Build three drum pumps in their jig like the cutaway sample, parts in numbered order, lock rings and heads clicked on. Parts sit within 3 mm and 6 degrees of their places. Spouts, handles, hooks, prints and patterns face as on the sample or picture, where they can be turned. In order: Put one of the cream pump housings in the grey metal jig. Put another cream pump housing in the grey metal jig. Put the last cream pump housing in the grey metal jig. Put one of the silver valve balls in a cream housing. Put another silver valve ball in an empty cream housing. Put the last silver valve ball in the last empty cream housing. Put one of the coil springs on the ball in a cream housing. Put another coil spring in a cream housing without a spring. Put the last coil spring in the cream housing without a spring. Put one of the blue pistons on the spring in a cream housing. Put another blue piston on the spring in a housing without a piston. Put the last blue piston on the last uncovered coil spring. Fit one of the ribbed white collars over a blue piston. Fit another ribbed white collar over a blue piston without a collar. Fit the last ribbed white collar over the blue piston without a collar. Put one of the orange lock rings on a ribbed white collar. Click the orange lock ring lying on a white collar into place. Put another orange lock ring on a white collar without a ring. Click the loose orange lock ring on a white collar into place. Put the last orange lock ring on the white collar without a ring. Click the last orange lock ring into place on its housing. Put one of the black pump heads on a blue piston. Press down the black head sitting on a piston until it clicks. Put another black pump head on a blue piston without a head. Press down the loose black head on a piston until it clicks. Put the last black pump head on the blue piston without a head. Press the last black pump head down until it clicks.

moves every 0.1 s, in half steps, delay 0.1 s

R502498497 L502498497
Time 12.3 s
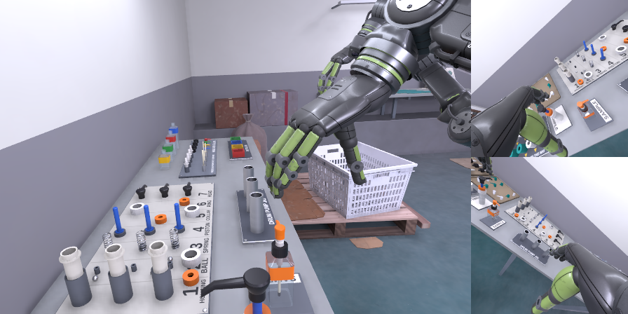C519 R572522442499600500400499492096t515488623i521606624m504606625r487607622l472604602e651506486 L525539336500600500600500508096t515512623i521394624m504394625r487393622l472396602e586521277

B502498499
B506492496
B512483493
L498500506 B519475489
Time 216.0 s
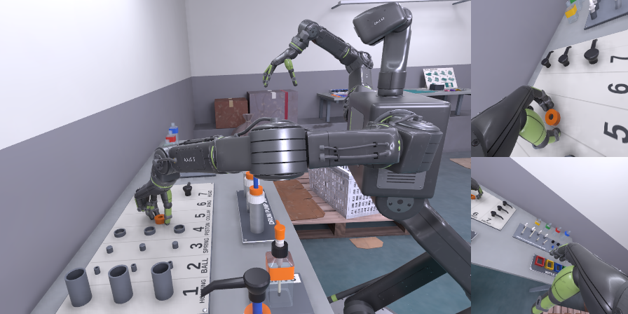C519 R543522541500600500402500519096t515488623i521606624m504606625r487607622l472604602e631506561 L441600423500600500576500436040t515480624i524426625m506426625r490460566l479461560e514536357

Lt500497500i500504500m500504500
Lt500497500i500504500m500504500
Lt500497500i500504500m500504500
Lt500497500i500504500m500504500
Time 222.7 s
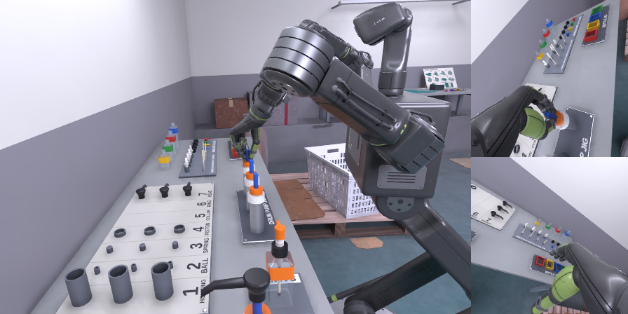C519 R543522541500600500402499519096t515488623i521606624m504606625r487607622l472604602e631506561 L506568457502600498576497435004t515461622i524442625m506444624r490460562l479461557e523502367

L501518496t500500501i499502500m500499501r500500497l500500498
L501528496499500497500l500500498e496504507
L499530494499500497500t500499500i500501500m500498501r500499499l500499498e494506506
L501536491t500502500i501498501m500498501l500499500
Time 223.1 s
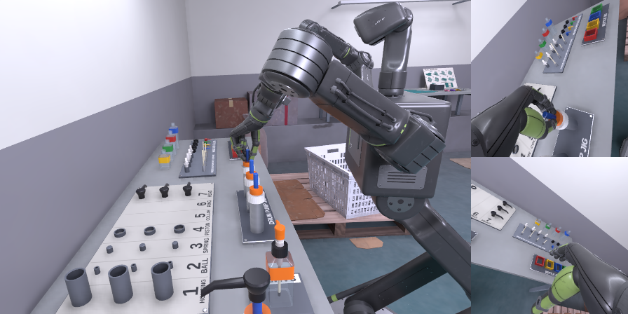C519 R544522541499600500402499519096t515488623i521606624m504606625r487607622l472604602e631506561 L506570458502600499576497435005t515464624i523444624m506444624r490460559l479460554e523502367

L499544490m500498501r500499502l500500502
Lr500500503l500501503
L501542491494500494500r500500504l501501503
L501532491t500500501
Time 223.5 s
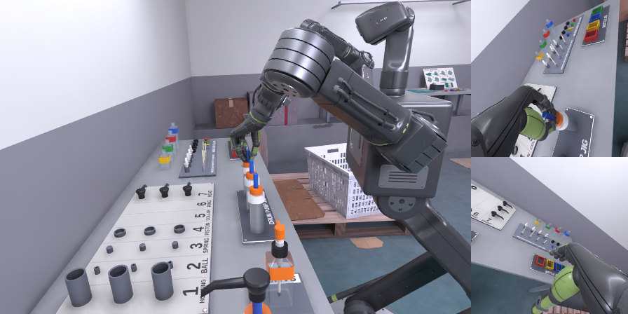C519 R544522541499600500402499519096t515488623i521606624m504606625r487607622l472604602e631506561 L506570458502600500576498435006t515465623i523445624m506444624r490459562l478460556e523502367

L503520492495500497500t501499500i500498501m500499501
L503506495497500501500t501498500r500500499
L503496495t500499500l500500499
L502494497t501500500i500498501m500499500
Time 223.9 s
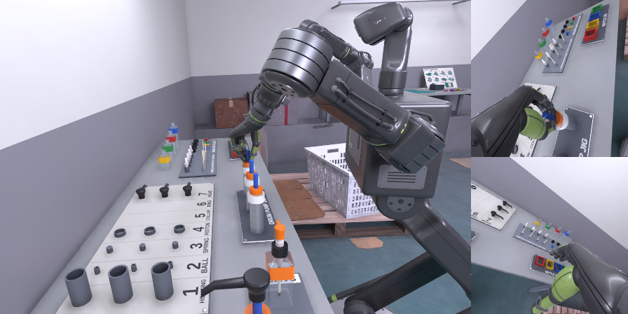C519 R543522541500600500402499519096t515488623i521606624m504606625r487607622l472604602e631506561 L506570457502600498576497435007t515465624i523444625m506443625r490459563l479460557e523502367

Lt500502500m500499500r500500501l500500501
L501496498t500501500l500500501
hold
Lt500506501i500493500m500492500r500500502l500500502
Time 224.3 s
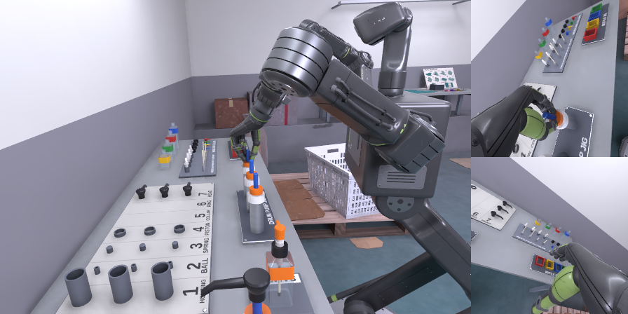C519 R543522541500600500402499519096t515488623i521606624m504606625r487607622l472604602e631506561 L506570457503600498576496435009t515466624i523442625m506442625r490459564l479461558e523502367

Lt500515500i500484500m500484500
L499492497t500514500m500485500
L501466498
L499436497r500501501e519476493
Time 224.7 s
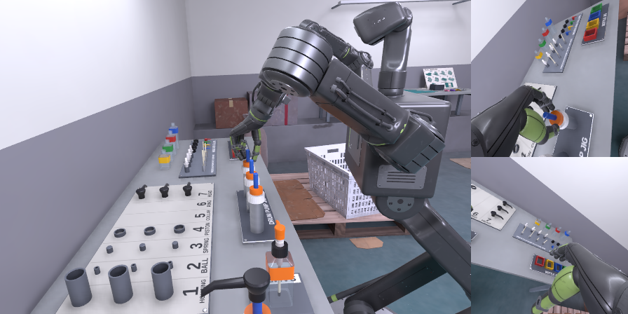C519 R543522541500600500402499519096t515488623i521606624m504606625r487607622l472604602e631506561 L506568457503600498576496435037t515479624i523427625m506427625r490459565l479461559e524501366

L494414498500498500500e525470495
L483406501500494500500e522474500
L459424504500490500500e509484511
L433454506502486501500e497494522
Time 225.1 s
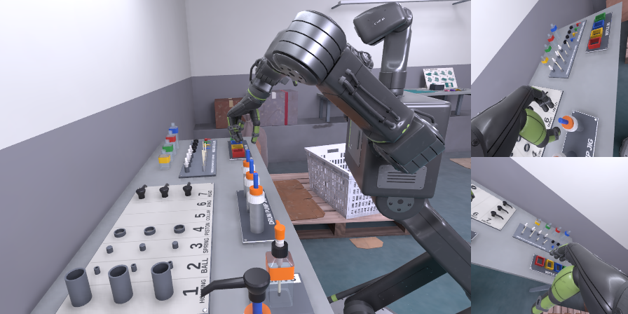C519 R543522541499600500402499519096t515488623i521606624m504606625r487607622l472604602e631506561 L503550458502600498578497438040t515481624i523426625m506426625r490460566l479461559e528495367

L413494507502480501500e483506532
L402526509501478503500e474518538
L407548510501478503500e469526542
L410560509501478503500e469532542
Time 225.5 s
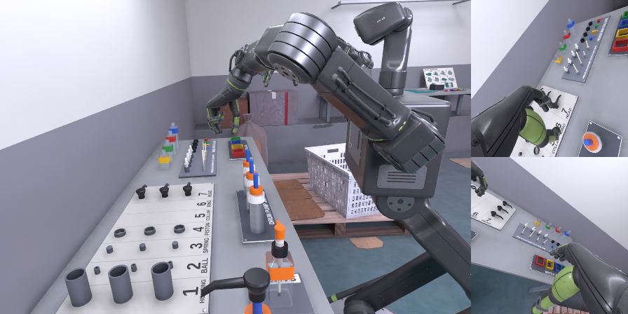C519 R543522541500600500402499519096t515488623i521606624m504606625r487607622l472604602e631506561 L484550460502600499586498450040t515481624i523426625m506426625r490460566l479461559e523499374

L418570508501480503500e469536542
L423576506502482504500e470540540
L431580506502484504500e472544539
L438588506501484503500e472550542
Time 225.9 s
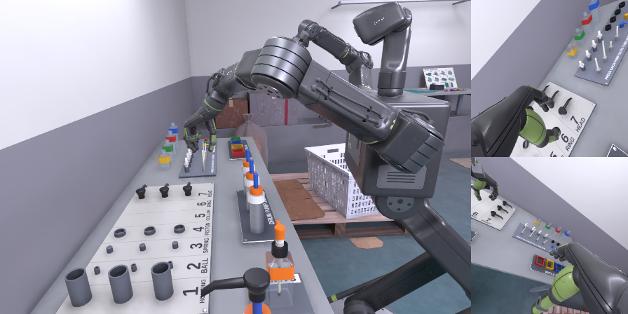C519 R543522541500600500402499519096t515488623i521606624m504606625r487607622l472604602e631506561 L466566463501600500593499463040t515481624i523426625m506426625r490460566l479461559e517508383

L449594504501486503500e474552538
L459598504501490503500e474564528
L474594502502494501500e476570515
L488586499
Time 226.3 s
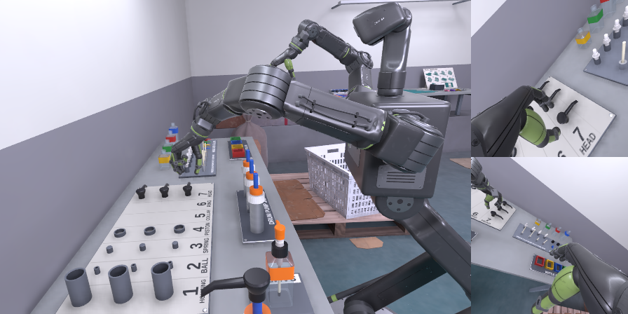C519 R543522541500600500402499519096t515488623i521606624m504606625r487607622l472604602e631506561 L455587464501600500596499471040t515481624i523426625m506426625r490460566l479461559e511521390

L499562497e487546501
L502536497e491538496
L501514498e496522495
hold
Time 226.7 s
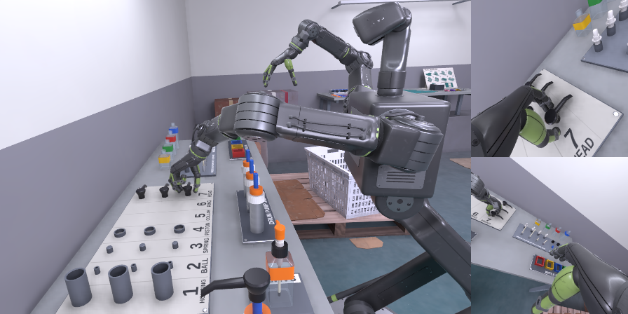C519 R543522541500600500402499519096t515488623i521606624m504606625r487607622l472604602e631506561 L454599464501600500596499472040t515481624i523426625m506426625r490460566l479461559e509529389

hold
hold
Lt500495500i500505500m500505500
L503498499
Li500505500
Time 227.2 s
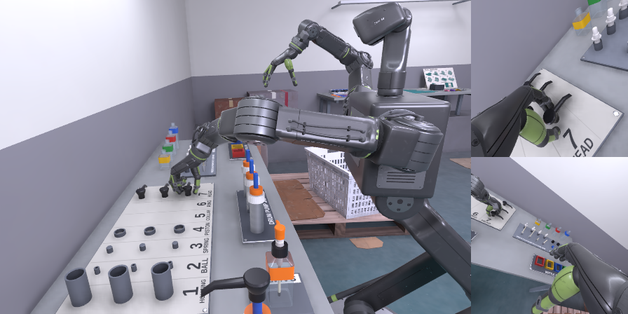C519 R543522541500600500402500519096t515488623i521606624m504606625r487607622l472604602e631506561 L454599464500600500596500472033t515477624i523429625m506429625r490460566l479461559e509529389

Lt500496500i500505500m500505500
Li500505500
Lt500497500i500505500m500505500
Lt500497500i500505500m500505500
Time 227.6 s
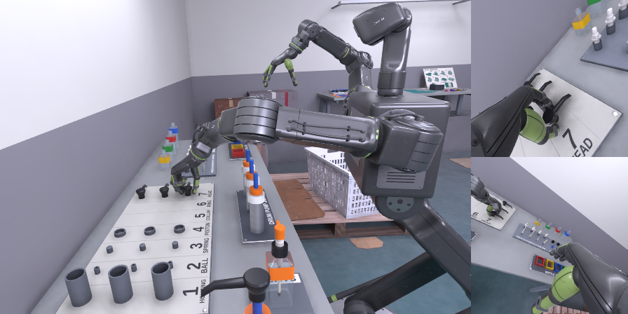C519 R543522541500600500402500519096t515488623i521606624m504606625r487607622l472604602e631506561 L454599465500600500596500472024t515474624i523435626m506434625r490460566l479461559e509529390

Lt500497500i500505500m500505500
Lt500497500i500505500m500505500
Lt500499500i500501500m500505500
Lt500496499i500503499m500502499
Lt501489497i499506497m500504497r500500498l500500498
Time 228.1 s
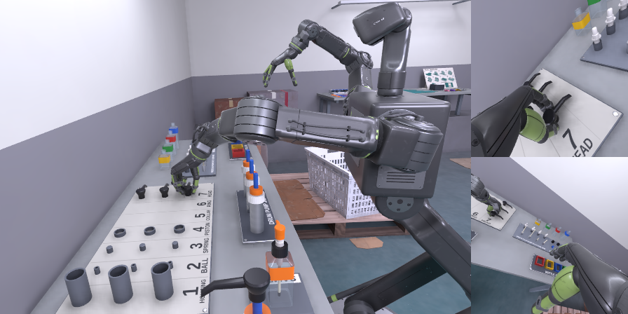C519 R543522541500600500402500519096t515488623i521606624m504606625r487607622l472604602e631506561 L454599465500600500596500472019t515472624i524438626m506439626r490460566l479461559e509529390

Lt501484495i499508497m500506496r500500497
Lt501488497i499506498m500505498l501500497
L502488497i499507498m500506498r500500497
L502472497r500500497l501499498
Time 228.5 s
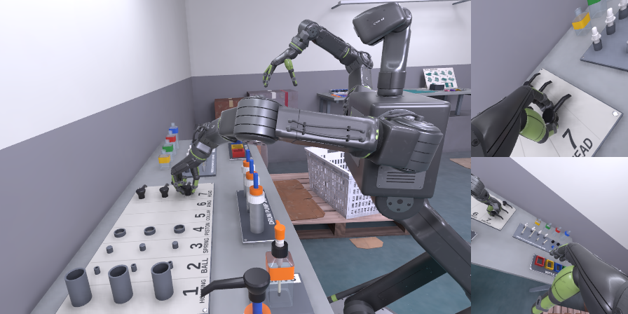C519 R543522541500600500402500519096t515488623i521606624m504606625r487607622l472604602e631506561 L454599465500600500596500472015t515469623i524439625m506439625r491460564l479461557e509529389

L509456489t501489497l500500498
L524442475r500500497l500500498
L540436459500502500500t501488497l500500498
L550438447500504500500t501487496i498508497m499507497r500500497l500499498e520452434
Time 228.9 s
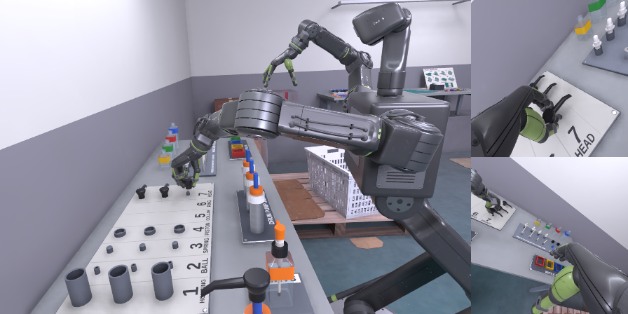C519 R543522541500600500402500519096t515488623i521606624m504606625r487607622l472604602e631506561 L458589461500600500596500472015t515469624i524440625m506439625r491460560l479460555e511522382

L556440439500504500500t501485496m499508497l500499498e527452427
L560444436500504500500t502484495i498509497r499499498l500499498e531460425
L562448436501506498500e535468422
L562450436l500499499
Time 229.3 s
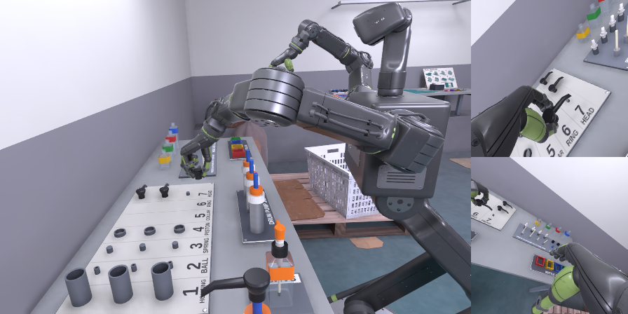C519 R543522541500600500402500519096t515488623i521606624m504606625r487607622l472604602e631506561 L470577448499600500595501468014t515469623i523440625m506440625r490460558l479459552e518513365

L562452433498504499500r500499499l500499499
L565454433498506499500
L565456433
L566458431499504497500t501485495r500498499
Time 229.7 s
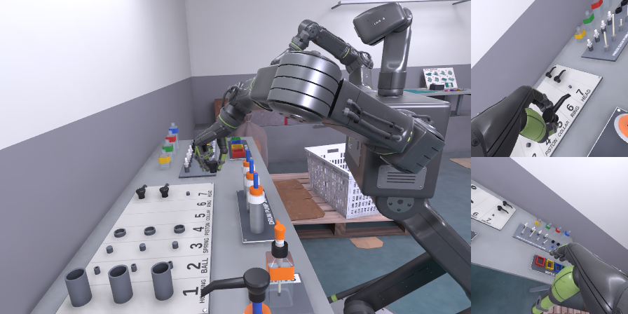C519 R543522541500600500402500519096t515488623i521606624m504606625r487607622l472604602e631506561 L483566434499600500594501465014t516469623i523440625m506440625r490459557l478458551e527510348

L566460431499506497500e558500428
L566462431498506499500e562506429
L566468431498506499500e563518427
L566474431
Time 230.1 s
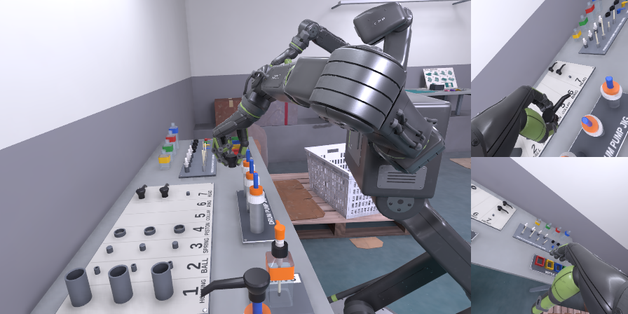C519 R543522541500600500402499519096t515488623i521606624m504606625r487607622l472604602e631506561 L497558419499600500592501462014t515469623i523440625m506440625r490457556l478458551e540512332

L555488440501504498500
L538504458
L521510476499502497500
L508506491
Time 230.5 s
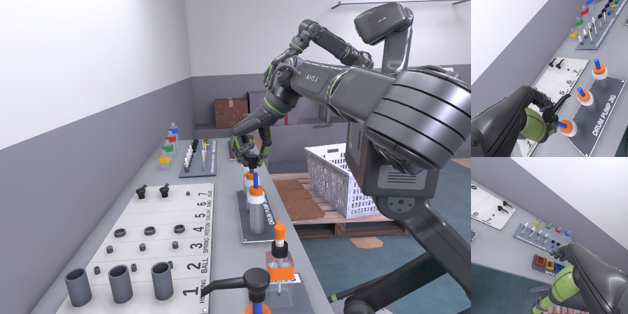C519 R544522540499600500402499519096t515488623i521606624m504606625r487607622l472604602e631506561 L508557407500600501591501459014t515469623i523440625m506440625r490457556l478458551e549519322

hold
hold
hold
hold
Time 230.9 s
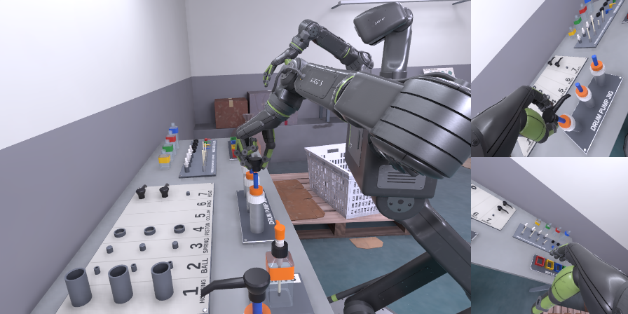C519 R543522540499600500402499519096t515488623i521606624m504606625r487607622l472604602e631506561 L508558407500600500591500459014t515469623i523440625m506440625r490457556l478458551e549520322

hold
L497500501
hold
L498500499
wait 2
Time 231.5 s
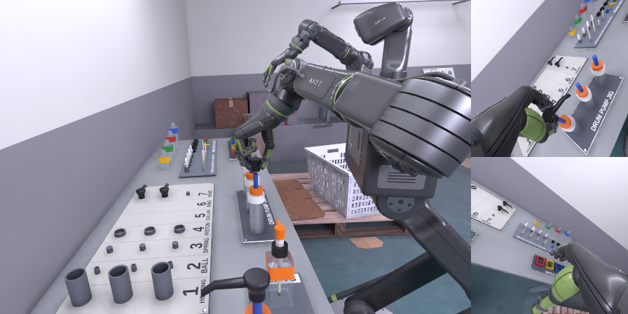C519 R543522540500600500402499519096t515488623i521606624m504606625r487607622l472604602e631506561 L508558407500600500591500459014t515469623i523440625m506440625r490457556l478458551e549520322

L502504501500500507500
L502508501499500512500
L502512501
L500514500t500486496m500508496
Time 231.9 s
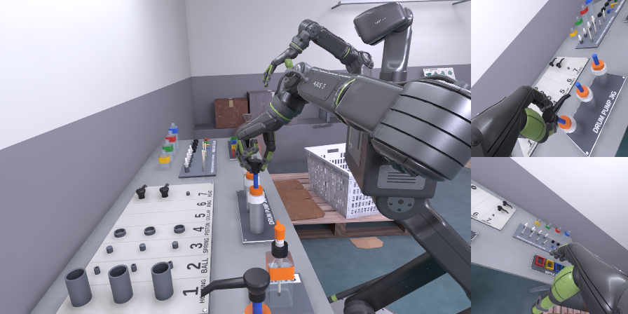C519 R543522540499600500402499519096t515488623i521606624m504606625r487607622l472604602e631506561 L508559407495600500591504459014t515469623i523440625m506440625r490457556l478458551e549520322

L500518500
L500518500
L500514500
hold
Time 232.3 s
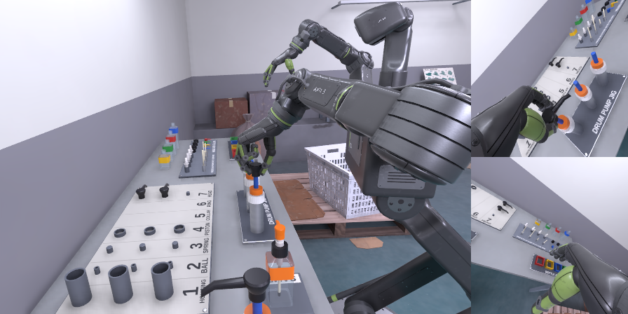C519 R544522541499600500402499519096t515488623i521606624m504606625r487607622l472604602e631506561 L508562408495600500591505459013t515469623i523441625m506440624r490457556l478458551e549521322

L499510497
hold
L499508497t501489497i499506498m500505498
L499504497t500496499i500502499m500502499
L499500497t500501500i500499500m500499500
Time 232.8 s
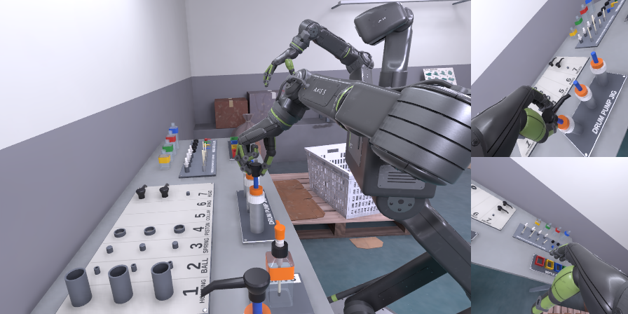C519 R544522541499600500402499519096t515488623i521606624m504606625r487607622l472604602e631506561 L508562408495600500591505459014t515469623i523441625m506440624r490457556l478458551e549521322

Lt500503500i500497500m500497500
Lt500505500i500495500m500495500
Lt500509500i500488500m500489500r500500503l501502502
L500496500t500506501m500491501r500501504l500501503
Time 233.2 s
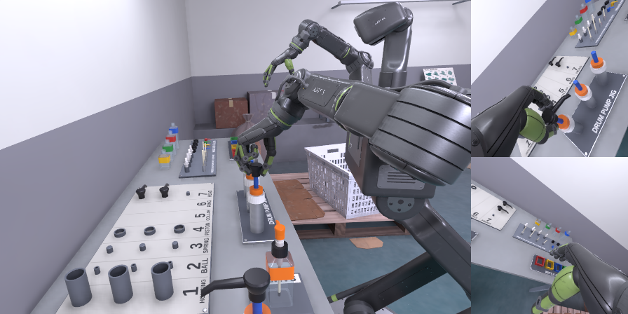C519 R543522540499600500402499519096t515488623i521606624m504606625r487607622l472604602e631506561 L508562407495600500591504459022t515473624i523437625m506436624r490457556l478458551e549521322

L498480499499500494500i500494501r500502507l501502506
L498464499499500490500r500501504l500501503
L500460500498500489500r499499504e501472510
L500464500497500491500r500500502l500500502
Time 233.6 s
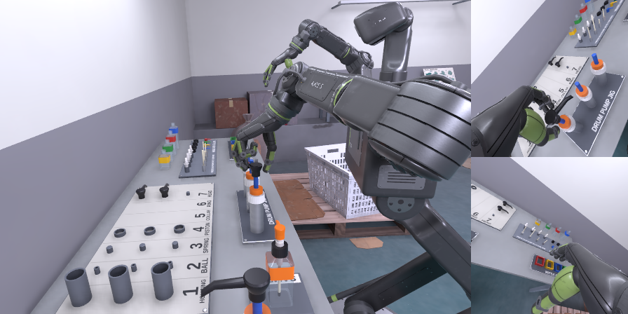C519 R543522540500600500402499519096t515488623i521606624m504606625r487607622l472604602e631506561 L508557407500600500591500459035t514478624i523428626m506428625r490459562l479460556e549518323

L500476500497500493500r500500502
hold
Lr500501501l500500502
Lr500501501
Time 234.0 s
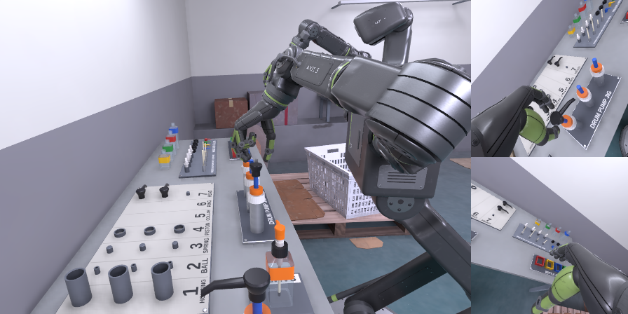C519 R543522540500600500402499519096t515488623i521606624m504606625r487607622l472604602e631506561 L509553407504600498591495459035t514478624i523429626m506428625r490459565l478460559e548516324

Lt501494500i500506500m500504501r500501502l501501502
hold
Li500506500m500505500
Lt500495500i500506500m501506500
Lt500496500i500506500m501506500
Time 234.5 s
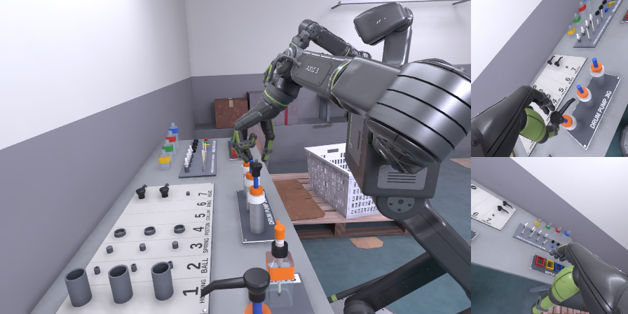C519 R543522540499600500402499519096t515488623i521606624m504606625r487607622l472604602e631506561 L509553407504600498591495459024t515472624i523435626m506433626r490460566l479461560e548516324

Lt500496500i500506500m500505500
Lt500496500i500506500m500506500
Lt500496500m500506500
Lt500495500
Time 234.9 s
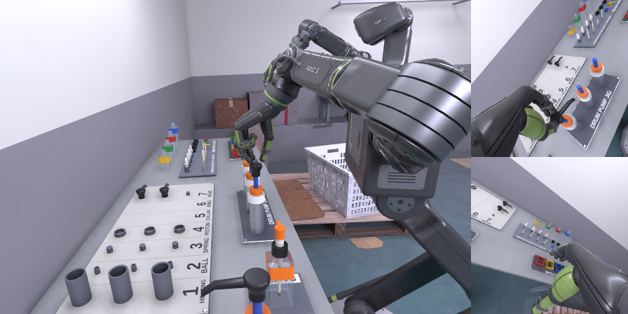C519 R543522540499600500402499519096t515488623i521606624m504606625r487607622l472604602e631506561 L509553407504600498591495459012t515467625i523442626m506440626r490460566l479461560e548516324

Lt500497500i500502499m500501499
Lt500493498i500504498m499504498r500500499l500500499
L499502497503500499500t499498500i500500499m500501500
L499506497i500499500
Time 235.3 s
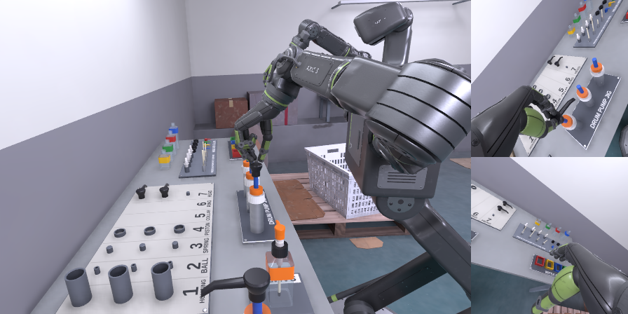C519 R543522540499600500402499519096t515488623i521606624m504606625r487607622l472604602e631506561 L509553407504600498591496459002t515462624i523446625m506444625r490460566l479461560e549516324

L499508497i500498501
L499508497r500500501
L499512497
L499518497499500497500
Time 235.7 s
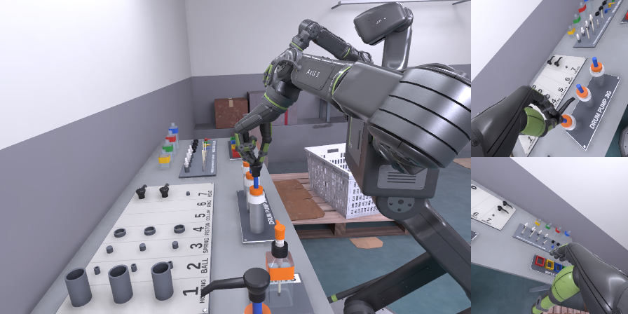C519 R543522540499600500402499519096t515488623i521606624m504606625r487607622l472604602e631506561 L508554407504600499591496459003t515462625i523445625m506445625r490460566l479461559e549517323

L501526496
L502534494
L502540494t501499500i501498501m500498501
L500542493497500493500m500497501
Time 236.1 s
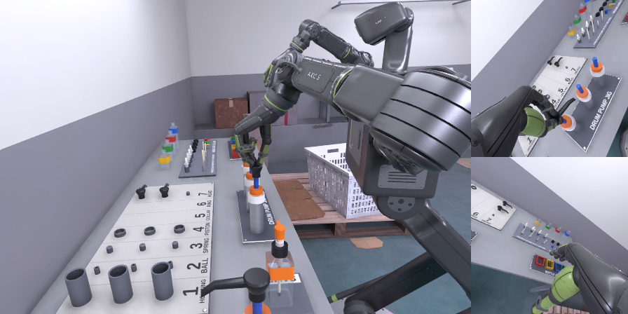C519 R544522541499600500402499519096t515488623i521606624m504606625r487607622l472604602e631506561 L508556407503600500591497459003t514463625i523446625m506446625r490460566l479461559e549519323

L503538492
L503536492t501496499i501496502
L503524495496500495500t502496499i501495502m500496502
L503510495t502495498
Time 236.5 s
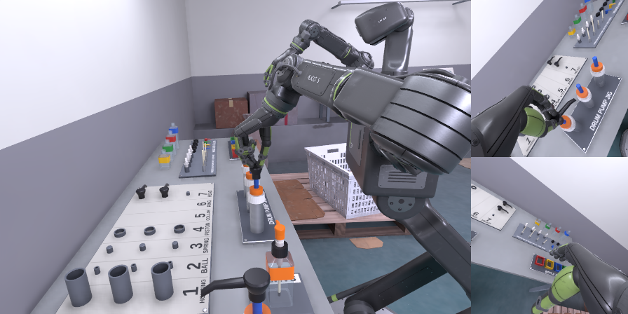C519 R544522541499600500402499519096t515488623i521606624m504606625r487607622l472604602e631506561 L508556407503600500591497459004t514465625i523447624m506446624r490460566l479461559e549519323

L502496497i501495502m500496502
L501484498498500499500
L500484500t499501501
L502490501t499502501i500502499m500502499
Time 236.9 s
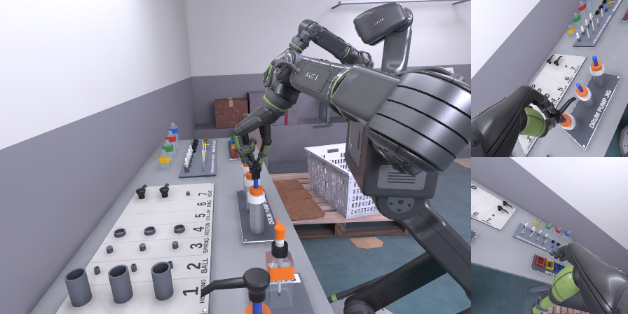C519 R543522540500600501402499519096t515488623i521606624m504606625r487607622l472604602e631506561 L508554407504600499591496459004t516460623i524442627m506441626r490460566l479461559e548518323

Lt499502501
Li499502499
L502500501
L513502513502500501500m500501500
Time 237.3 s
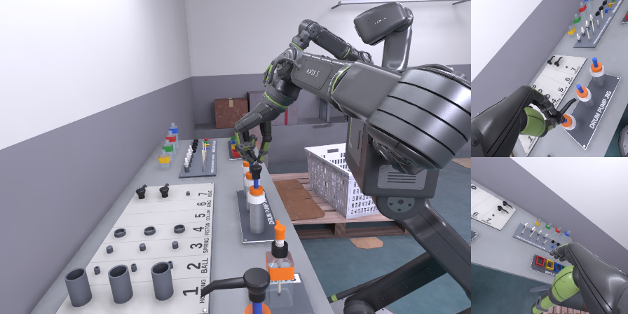C519 R543522540499600500402499519096t515488623i521606624m504606625r487607622l472604602e631506561 L509554407504600499591496459004t515462624i524444625m506443625r490460566l479461559e548517324

L528502526501500503500e497478512
L537504535499502504500e493470517
L537508535501500506500e491474518
L528520526502500504500e490486515
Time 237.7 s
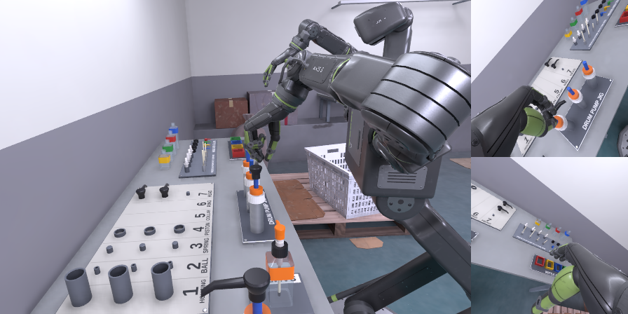C519 R543522541500600500402499519096t515488623i521606624m504606625r487607622l472604602e631506561 L516555414501600499591499459003t515462624i523444625m506444625r490460566l479461559e547512327

L513528516501500503500
L489520512
L471508514
L458500513
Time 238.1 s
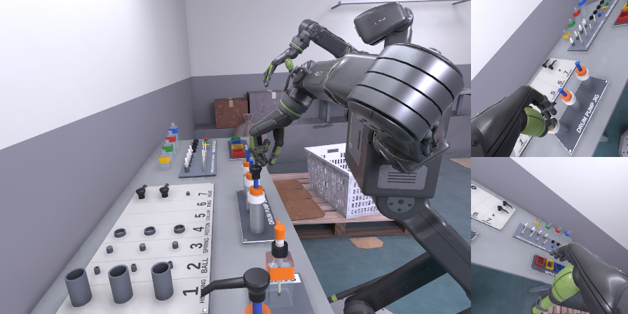C519 R543522540499600500402499519096t515488623i521606624m504606625r487607622l472604602e631506561 L515559417500600500591500459003t515462624i523444625m506444625r490460566l479461559e543511330

L451500508
L451500498
L454500486
L459498475
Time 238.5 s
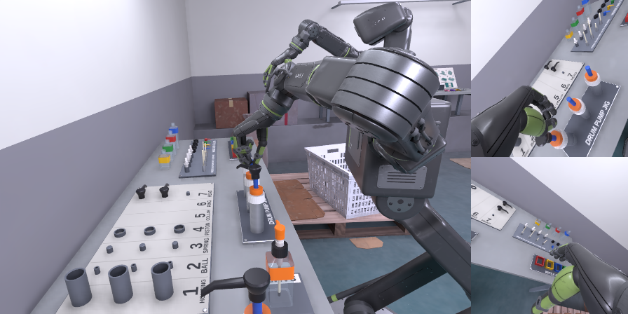C519 R543522541500600500402499519096t515488623i521606624m504606625r487607622l472604602e631506561 L504559418500600500591500459003t515462624i523444625m506444625r490460566l479461559e541513331

L465498467e513516480
L477500470
L488500478
L494498487
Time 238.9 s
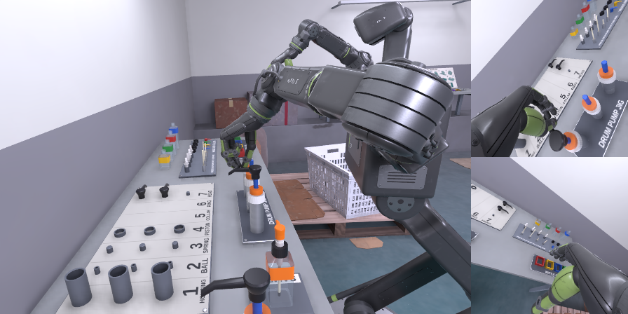C519 R543522540500600500402499519096t515488623i521606624m504606625r487607622l472604602e631506561 L499559412500600500591500459003t515462624i523444625m506444625r490460566l479461559e543516328

L497496491
L498494499
L499490504
L499478504
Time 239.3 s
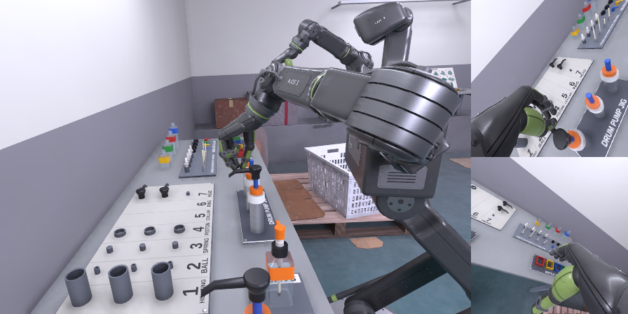C519 R543522540500600500402499519096t515488623i521606624m504606625r487607622l472604602e631506561 L498558411500600500591500459003t515462624i523444625m506444625r490460566l479461559e543516327

L499470502
L500478500
hold
hold
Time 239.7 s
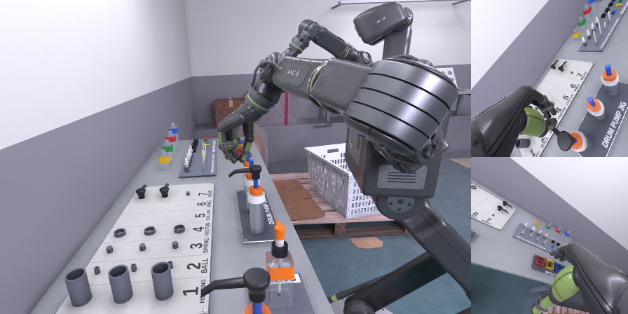C519 R543522541500600500402499519096t515488623i521606624m504606625r487607622l472604602e631506561 L498554412500600500591500459003t515462624i523444625m506444625r490460566l479461559e543515328

hold
L487488508t500512500i500489500m500488500
L472478520500498500500t500519500i500482500m500481500
L450484539500496500500e468470544
L433500554500496500500e454470561
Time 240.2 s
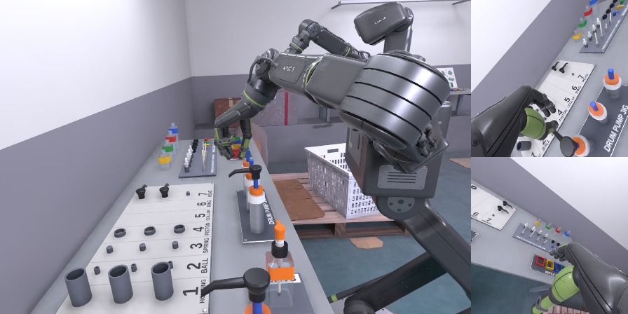C519 R543522540499600501402499519096t515488623i521606624m504606625r487607622l472604602e631506561 L494551415500600500592500460029t515475625i523431625m506431625r490460566l479461559e539511334

L423512561500496500500e446478570
L420520562502494501500e447486572
L421526560502494501500
L425528558
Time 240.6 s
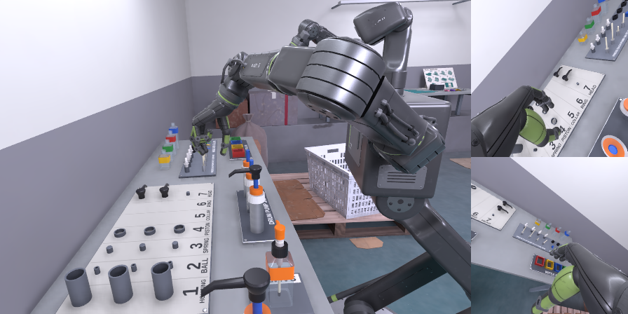C519 R543522541500600500402499519096t515488623i521606624m504606625r487607622l472604602e631506561 L477555429501600500593499463041t515481624i523426625m506425625r490460566l479461559e528507350

L427530559501496503500
L428534557501494503500
L429538556e461518580
L427542555502496501500e463522584
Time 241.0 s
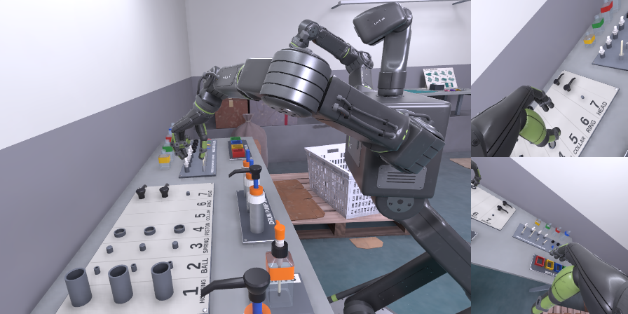C519 R543522541500600501402499519096t515488623i521606624m504606625r487607622l472604602e631506561 L461562442500600500594499466041t515481624i523426625m506425625r490460566l479461559e518511367

L430544554502494501500
L431550552501494503500
L435556550501496503500
L440562546501496503500
